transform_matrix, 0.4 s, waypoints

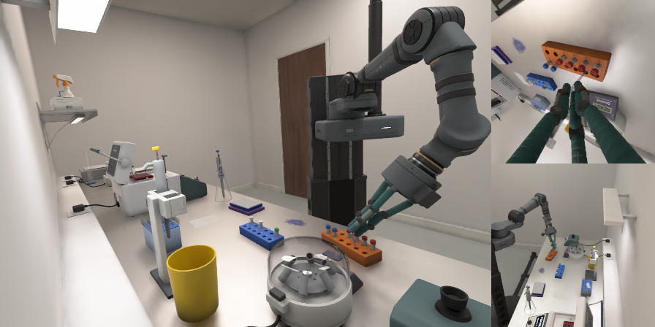R 504 -143 81, -23 -62 -75, 25 71 -66, 10. Base. Camera 1089 -376 364, -98 -4 -17, -3 100 -8
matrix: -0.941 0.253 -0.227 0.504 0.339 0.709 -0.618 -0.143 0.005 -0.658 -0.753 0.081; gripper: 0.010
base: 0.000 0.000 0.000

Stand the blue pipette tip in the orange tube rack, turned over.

matrix: -0.941 0.254 -0.225 0.505 0.339 0.710 -0.617 -0.143 0.004 -0.656 -0.754 0.078; gripper: 0.020
